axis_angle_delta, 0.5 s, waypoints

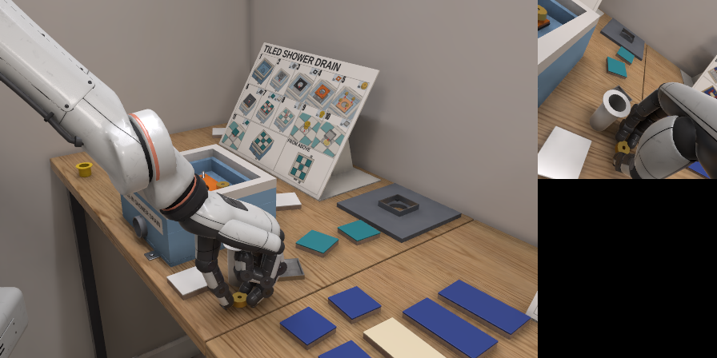R 145 -446 21, 0 -1 -100, 41 -91 1, 15, tips 22 47 176, 34 82 178, 9 83 178, -14 58 82, -30 58 74. Base. Camera -486 -464 492, 91 -4 -41, -3 -100 1

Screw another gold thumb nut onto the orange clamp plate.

position: 0.5 0.1 6.4; rotation: -0.01 -0.01 1.00 11.7; gripper: 0.0; thumb: 0.0 0.8 -0.2; index: -0.1 -0.4 -0.1; middle: -0.1 -0.5 -0.2; ring: -0.1 0.3 -0.3; little: 0.0 0.1 -0.2
